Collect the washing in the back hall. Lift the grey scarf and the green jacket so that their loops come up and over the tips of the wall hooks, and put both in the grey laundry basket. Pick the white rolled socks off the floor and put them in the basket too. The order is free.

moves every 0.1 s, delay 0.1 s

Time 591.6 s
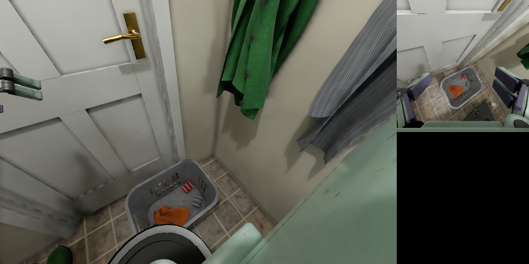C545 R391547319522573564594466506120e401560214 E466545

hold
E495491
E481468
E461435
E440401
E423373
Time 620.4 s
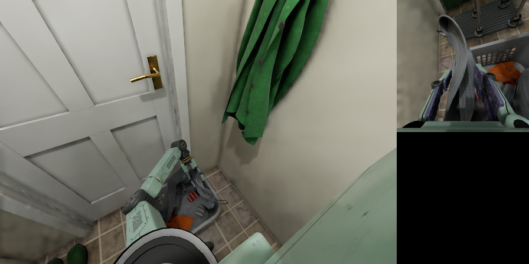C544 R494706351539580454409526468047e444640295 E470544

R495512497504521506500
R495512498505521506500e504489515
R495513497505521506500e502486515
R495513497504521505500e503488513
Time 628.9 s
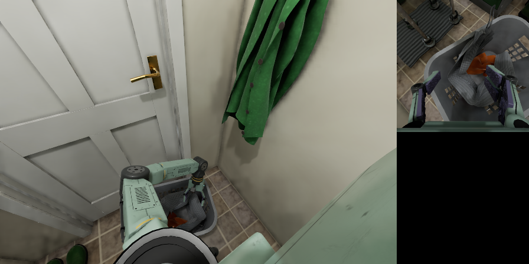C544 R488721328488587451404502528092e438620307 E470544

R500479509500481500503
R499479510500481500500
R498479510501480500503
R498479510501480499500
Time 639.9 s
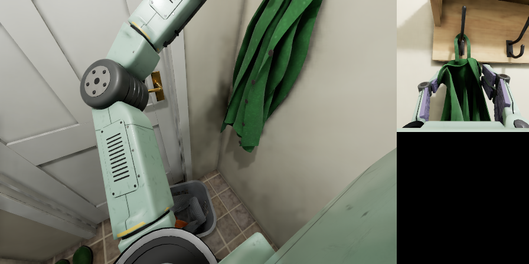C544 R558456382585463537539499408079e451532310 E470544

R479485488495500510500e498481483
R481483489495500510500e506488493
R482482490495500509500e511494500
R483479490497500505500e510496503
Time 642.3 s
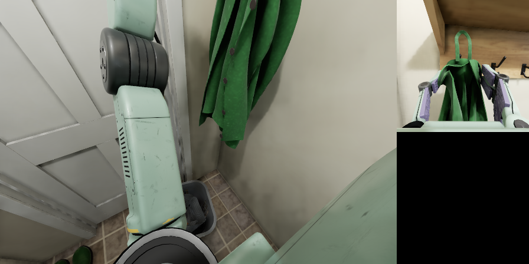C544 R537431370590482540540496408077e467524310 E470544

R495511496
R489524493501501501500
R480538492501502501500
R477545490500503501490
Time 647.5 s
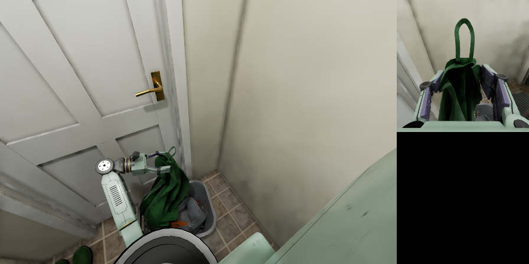C544 R455648344593525525523510403075e445660256 E470544

R490532491498505519500e479490487
R492526492498505516500e480490489
R493519494499504512500e483491491
R496510497e489494495
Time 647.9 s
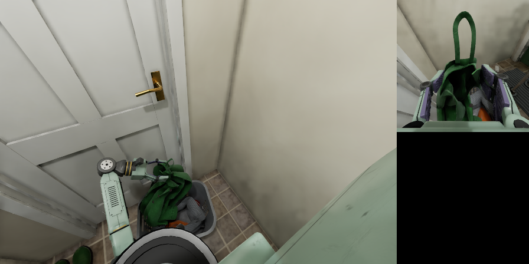C544 R451661341586547519515512402075e438656251 E470544

R498502499500501503500
hold
R500499500
hold
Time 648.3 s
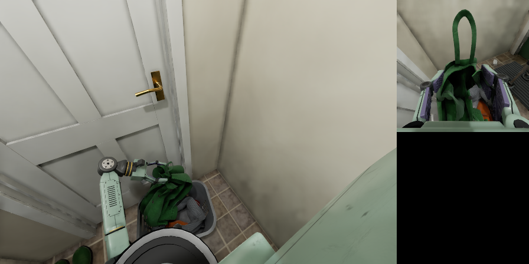C544 R451662340585550518513513402075e436655251 E470544

hold
hold
R500500501
hold
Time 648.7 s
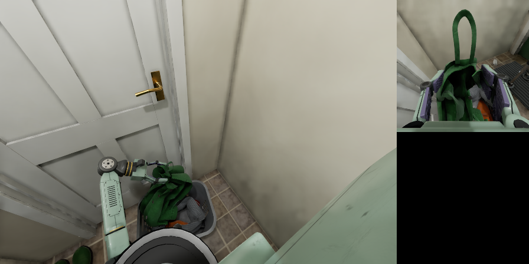C544 R451662340585550518513513402075e436655251 E470544

hold
hold
R508504505499501502500e496497501
R518509510497501505500e492494501
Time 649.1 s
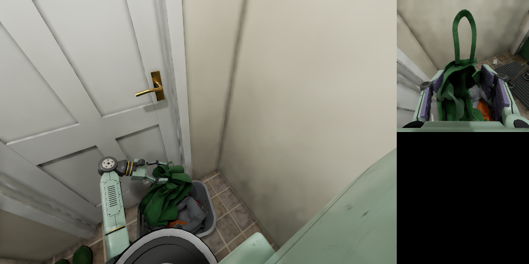C544 R451663341585550518513513402075e436655251 E470544

R529514516496501507500e488491502
R533517518496502508500e491492508
R535521518496504510500e496495515
R535524516497507511500e499496520
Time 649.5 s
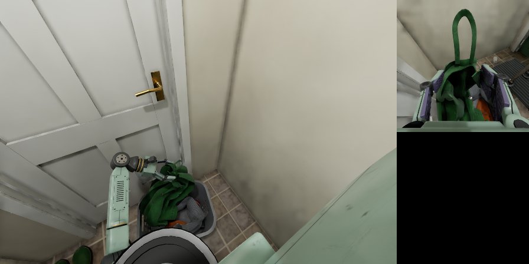C544 R463669347580558513510509401075e433653254 E470544

R530527512499510512500
R525529508501514513500
R519529504502516512500
R516528502502518512500
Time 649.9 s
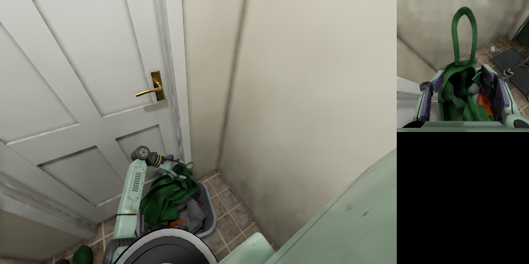C544 R475680352571571502494508401075e433650262 E470544

R512527500503518511500
R511526499504518511500
R508527498503518512500
R508529497503519512500
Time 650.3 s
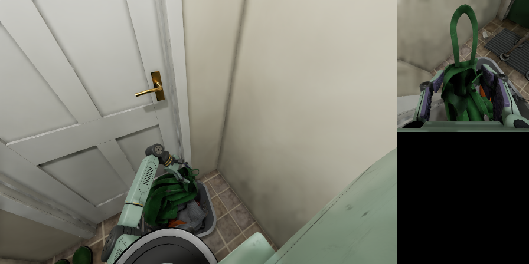C544 R481691352560580491471511405075e432648269 E470544

R508531494502520511500
R509530491502520510500
R509531484502520508500e506501507
R508531479502520506500e506505500
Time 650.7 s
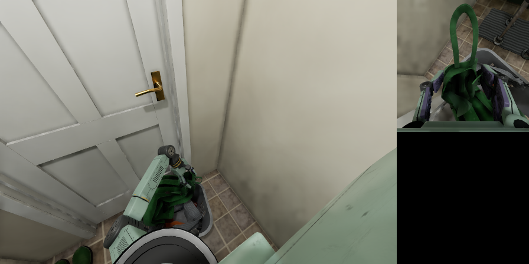C544 R485703349545587481447509415075e434647274 E470544

R506527478501517505500
R504522482500513504500
R501515489499508502500
hold
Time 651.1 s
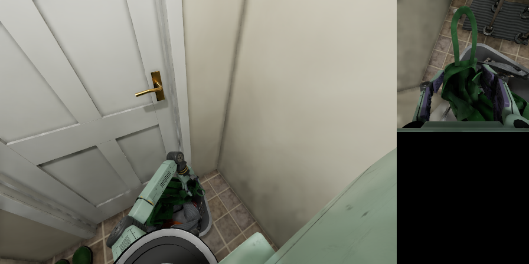C544 R488712342537590475431508428075e435649272 E470544

R497503500499501501500
hold
R497502500
hold
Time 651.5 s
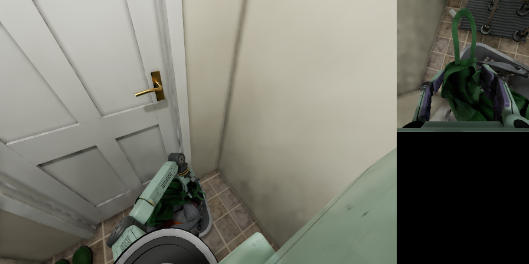C544 R488713341536590475430509429075e435648272 E470544

R499503497
R504508491499501502500
R511514484499503503500
R517520477499504503500
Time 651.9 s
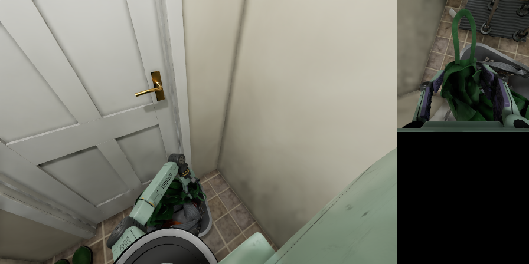C544 R490714339535590475429508430075e435650271 E470544

R519525473499505503500e509511487
R518529472500506502500e510511487
R515532473500508502500e509509490
R510534475500509503500e507507493
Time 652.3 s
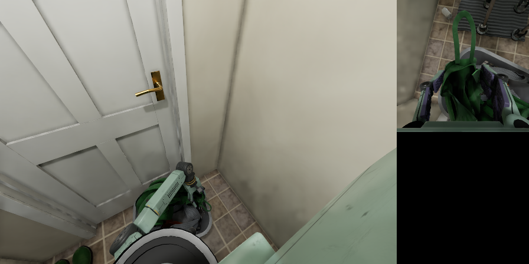C544 R497724328530591473424506435075e439654265 E470544

R505536478500509503500e507506496
R501539481500509502500e506504499
R497541483500510502500e507503502
R494541486500511503500e508503504
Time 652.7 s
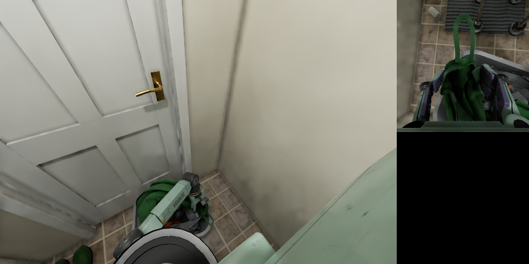C544 R500739319524592470416504446075e441656264 E470544

R491542489501512503500e509503507
R486542494501512502500e509503510
R484538497501512502500e509502511
R484531500502509502500e508501509
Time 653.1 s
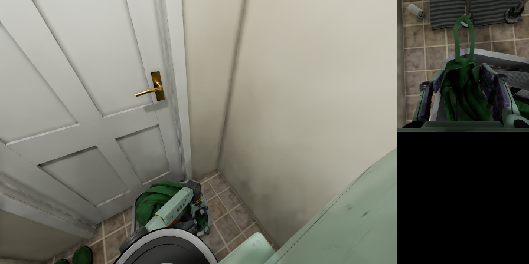C544 R497756316517593468408503460075e445657267 E470544

R489521501502506501500e506501505
R493511501
R496504501500501499500
hold
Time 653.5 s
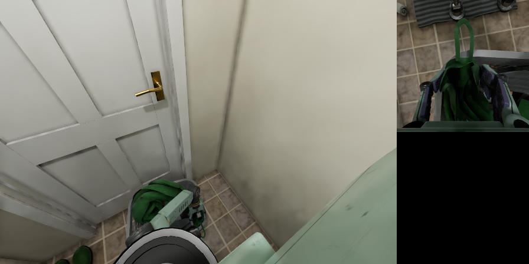C544 R494763315512594468405501467075e447657269 E470544

R498501501500500499500
hold
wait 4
R493500498500503499500
R488500495499505499500
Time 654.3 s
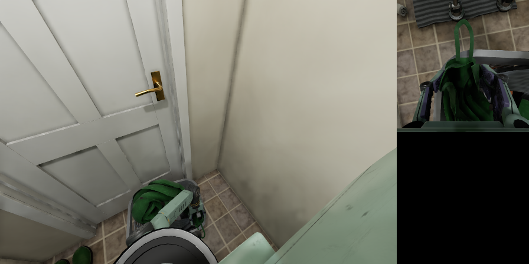C544 R493763315512594467405502469075e447657269 E470544

R482500492498508499500
R477501491497510499500
R476504491497509499500
R476508494498508500500
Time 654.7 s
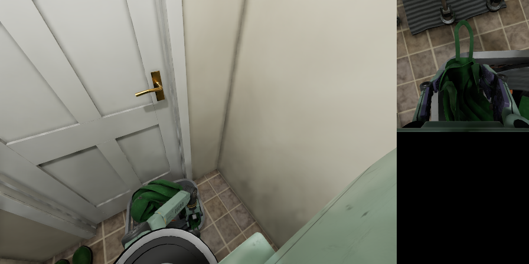C544 R486763312509593464402502480075e443655269 E470544

R480515499500503501500e502501499
R484520504503500502500
R487522505504497502500
R487522504
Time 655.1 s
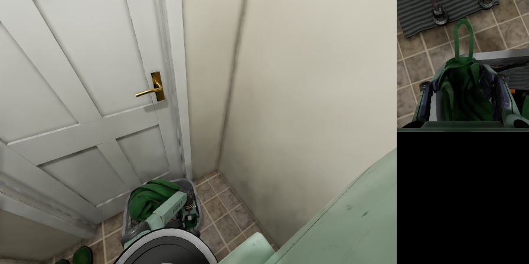C544 R482767313510593465402504482076e443656269 E470544

R488518502501497504500
hold
hold
hold
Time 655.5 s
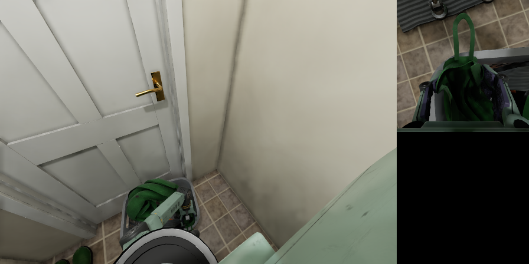C544 R479767314510594467402504481076e443655269 E470544

R500515496499499503500
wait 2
R499509497499501503500
R498502498500504502500
R494496500500510502500
R491490502500517501500
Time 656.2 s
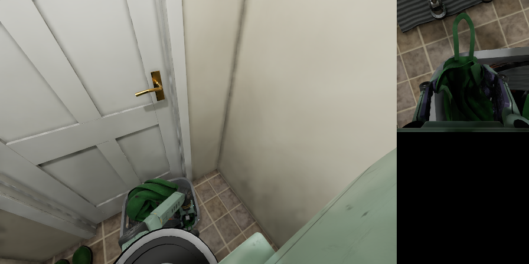C544 R478766313507594467401502485076e441654269 E470544

R490489505501520500500e494491509
R489493506502521500500e495492509
R489498506502521500500e496493510
R489501506502522500500e497493511
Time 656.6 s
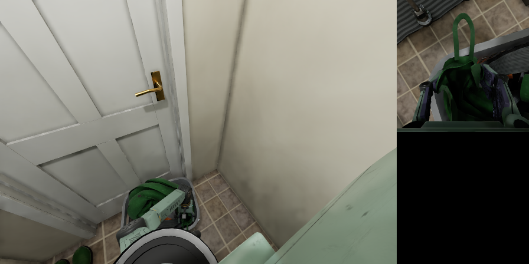C544 R474764315498595468400502509076e439651273 E470544

R489504506502523500500e499494511
R490507505501522499500e501496510
R493511504501518499500
R496513502500512498500
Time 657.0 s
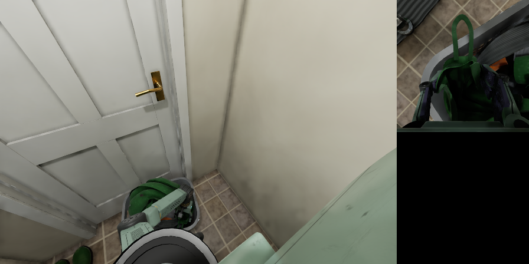C544 R470765318488595472406498534076e439650277 E470544

R498512500
R498511498
hold
hold
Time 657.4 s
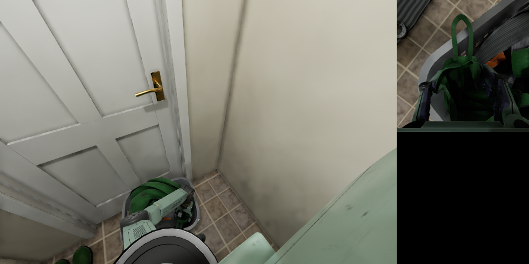C544 R470766319487595473407498538077e440650278 E470544

hold
R498508497500502500500
R499508497501501504500
R499508497503501508500
R499509497505501511500
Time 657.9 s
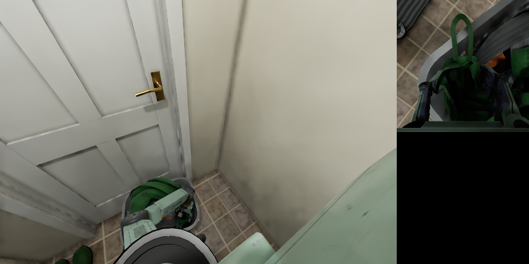C544 R470767319483595474408494538077e441650279 E470544

R500508497506500513500
R500507497506500515500
R501507497506499515500
R501508497506499515500
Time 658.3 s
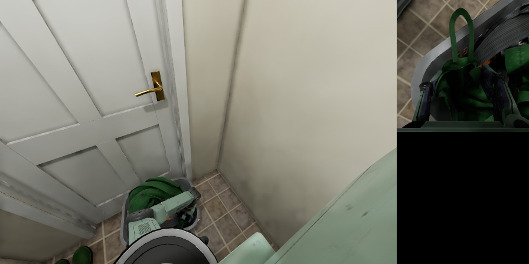C544 R471768318467593481411477539076e446651281 E470544

R503507498506498513500
R505507499505497510500
R508507500504496506500
R513508501502495503500
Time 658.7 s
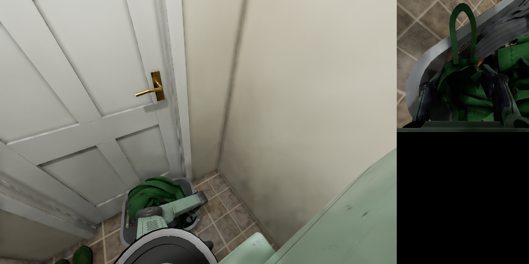C544 R472769319455588486415462537076e452653284 E470544

R521509502501494501500
R527511504501494500500
R530513504501495499500
R531514503500495498500
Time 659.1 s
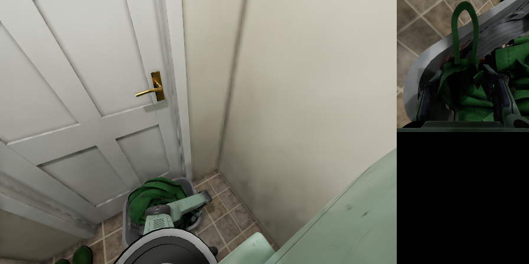C544 R478770321452586483414458528076e461655287 E470544

R533516502500495497500
R533517501500494496500
R535518501500494495500
R535518500499494495500
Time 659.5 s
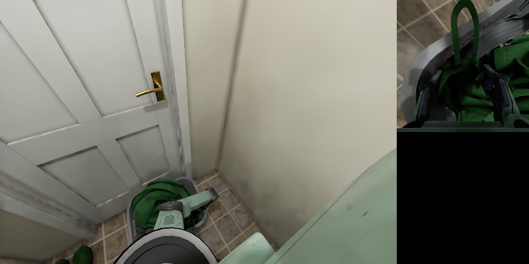C544 R488771324452585480413456520077e473656291 E470544

R535518500499495495500
R535518499499495495500
R530518498499496494500
R500502500500500500500
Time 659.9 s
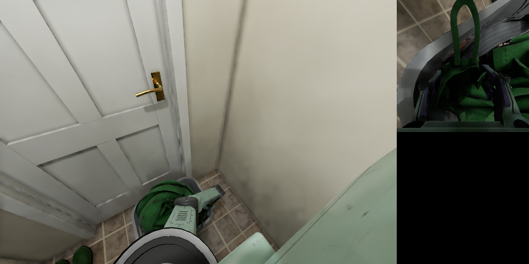C544 R499772326453584475412454513078e489654295 E470544

hold
R489502498499501499460
R498502498499500498460
R498502498499500499460
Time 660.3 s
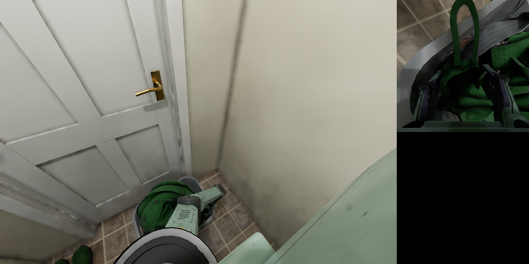C544 R498771326452584476412453513077e485654294 E470544

hold
hold
hold
hold
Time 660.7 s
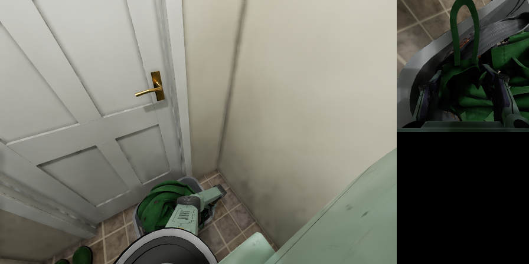C544 R498771326452584477412453513077e485654294 E470544

hold
hold
hold
R500502499
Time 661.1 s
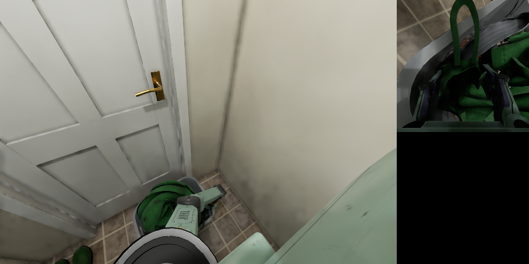C544 R498771326452584477412453513077e485654294 E470544

R502502500
R505503502
R507503502
R508503503
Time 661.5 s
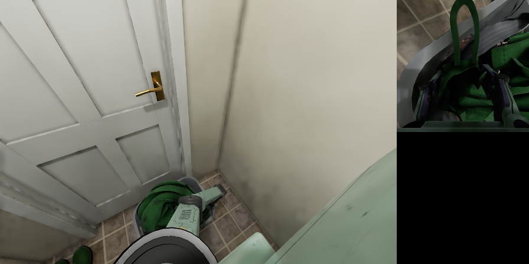C544 R499772327451584476413453513077e489654295 E470544

R511503503499501498507
R511503503
R511504502499502498510
R510504502
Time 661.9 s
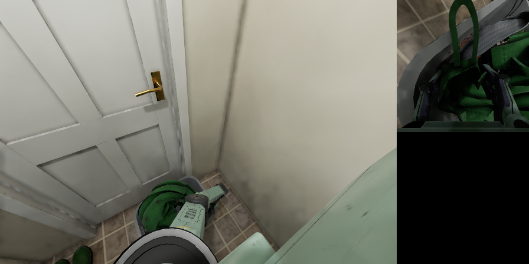C544 R501772328451584476413453513077e494653295 E470544

R508503503500500498519
hold
hold
hold
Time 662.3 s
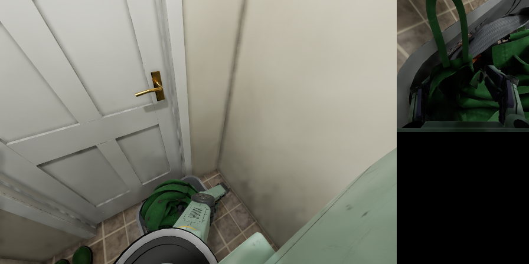C544 R504772329452584476412454514098e499652295 E470544

R502501498500500500514
hold
hold
hold
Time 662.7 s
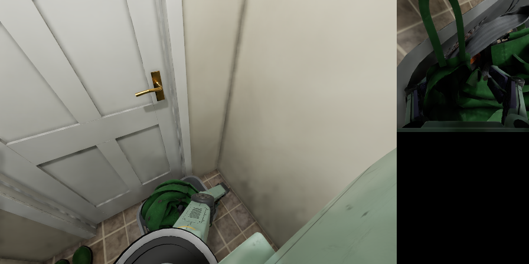C544 R504772329452585476412454515109e498652295 E470544

hold
hold
hold
R503496498
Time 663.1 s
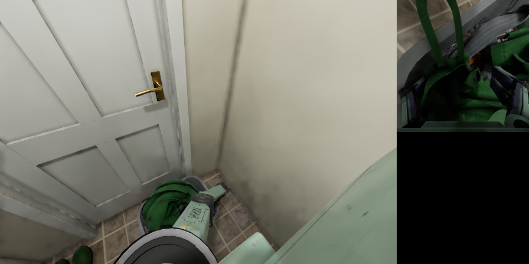C544 R504772329453585476412455515112e498652295 E470544

R506489500
R510482503
R511478506500499500500
R510476507
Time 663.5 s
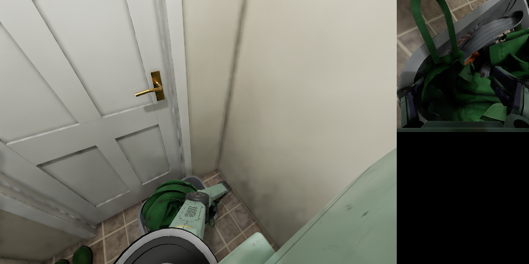C544 R507766330452585476412454514113e492651298 E470544

R510473507
R512471507501499498500
R514470505501499497496e478497503
R518466503502498495500
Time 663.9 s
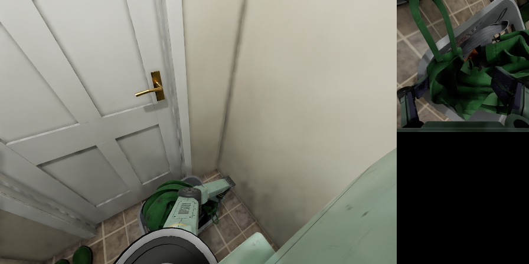C544 R513755333454586477411456513114e484649300 E470544

R521462500503498493493
R522459498505498491500
R524458496506498489497
R526458495506497488500e472500492
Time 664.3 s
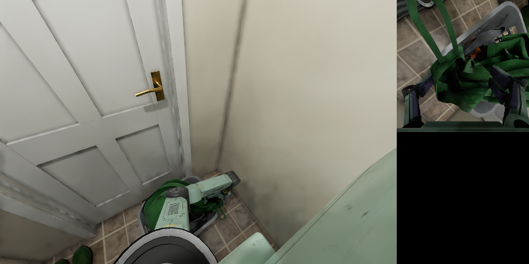C544 R522738332466592483406467508104e471648299 E470544

R525459496506497488500e477497496
R520466496505498490500
R515476497503499493500
R509488498
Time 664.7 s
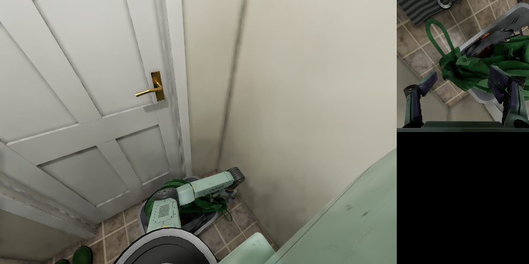C544 R530724331479597489402480504104e463647298 E470544

R503496499500499499497
hold
R500501500500500500497
hold
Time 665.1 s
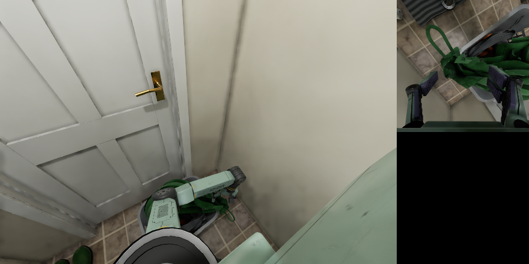C544 R531723330480597489402480503101e463647298 E470544

R500500500
hold
hold
hold
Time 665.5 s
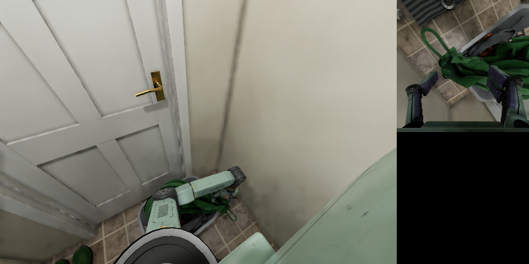C544 R531723330480597489402480503101e463647298 E470544

hold
hold
hold
hold
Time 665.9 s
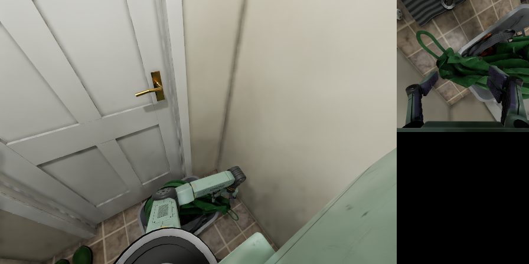C544 R531723330480597489402480503101e463647298 E470544

hold
hold
hold
hold
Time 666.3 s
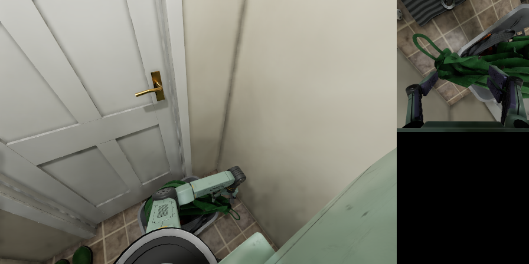C544 R531723330480597489402480503101e463647298 E470544

hold
hold
hold
hold
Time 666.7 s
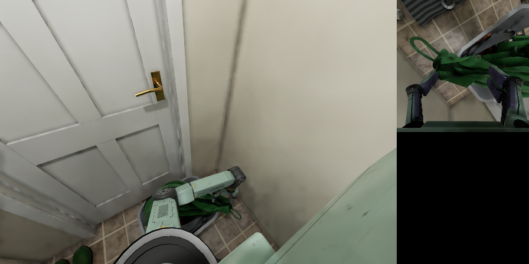C544 R531723330480597489402480503101e463647298 E470544

hold
hold
hold
hold
